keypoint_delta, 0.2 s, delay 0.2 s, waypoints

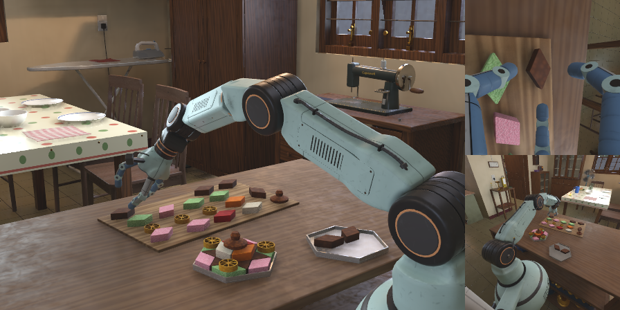R -264 476 1430, -59 79 18, -14 -32 94, 70, tips 0 -43 146, 37 22 147, -37 21 147. Base. Camera 551, 0 25 97, 100 1 0

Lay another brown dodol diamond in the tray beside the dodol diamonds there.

R473511509485490509496492501t500500500i500500500m500500500 B500500500
